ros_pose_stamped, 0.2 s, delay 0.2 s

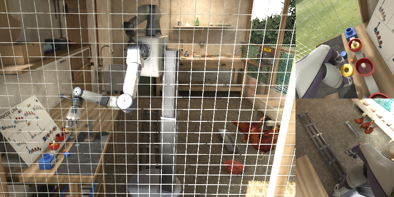R 299 -251 1350, 38 -8 -92, -61 -77 -18, 96, tips 15 -12 123, 21 106 124, 4 106 125, -13 107 122, -28 104 102. L 387 549 962, 21 9 -97, 41 -91 0, 19, tips 15 -23 124, 15 -69 125, 6 -44 65, -9 -41 57, -21 -41 52. Base. Camera -456 1618 1571, 29 -91 -31, -95 -31 1
right_pose: {position: {x: 0.2993, y: -0.2515, z: 1.3502}, orientation: {x: -0.921, y: 0.335, z: -0.196, w: 0.028}}
right_gripper: {position: 0.0960}
right_thumb: {thumb_x: 0.0150, thumb_y: -0.0121, thumb_z: 0.1231}
right_index: {index_x: 0.0211, index_y: 0.1056, index_z: 0.1242}
right_middle: {middle_x: 0.0040, middle_y: 0.1063, middle_z: 0.1253}
right_ring: {ring_x: -0.0125, ring_y: 0.1067, ring_z: 0.1216}
right_little: {little_x: -0.0281, little_y: 0.1044, little_z: 0.1022}
left_pose: {position: {x: 0.3868, y: 0.5485, z: 0.9624}, orientation: {x: -0.972, y: -0.206, z: -0.114, w: 0.023}}
left_gripper: {position: 0.0185}
left_thumb: {thumb_x: 0.0154, thumb_y: -0.0229, thumb_z: 0.1244}
left_index: {index_x: 0.0147, index_y: -0.0690, index_z: 0.1252}
left_middle: {middle_x: 0.0063, middle_y: -0.0437, middle_z: 0.0647}
left_ring: {ring_x: -0.0094, ring_y: -0.0408, ring_z: 0.0574}
left_little: {little_x: -0.0213, little_y: -0.0405, little_z: 0.0522}
base: {forward: 0.0000, left: 0.0000, turn_left: 0.000}

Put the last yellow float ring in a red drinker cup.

right_pose: {position: {x: 0.3002, y: -0.2512, z: 1.3497}, orientation: {x: -0.921, y: 0.335, z: -0.196, w: 0.027}}
left_pose: {position: {x: 0.4294, y: 0.5700, z: 0.9667}, orientation: {x: -0.972, y: -0.206, z: -0.112, w: 0.022}}
left_gripper: {position: 0.0040}
left_thumb: {thumb_x: 0.0162, thumb_y: -0.0346, thumb_z: 0.1217}
left_index: {index_x: 0.0163, index_y: -0.0576, index_z: 0.1224}
left_middle: {middle_x: 0.0063, middle_y: -0.0447, middle_z: 0.0629}
left_ring: {ring_x: -0.0099, ring_y: -0.0413, ring_z: 0.0568}
left_little: {little_x: -0.0211, little_y: -0.0410, little_z: 0.0517}
base: {forward: 0.0000, left: 0.0001, turn_left: 0.000}
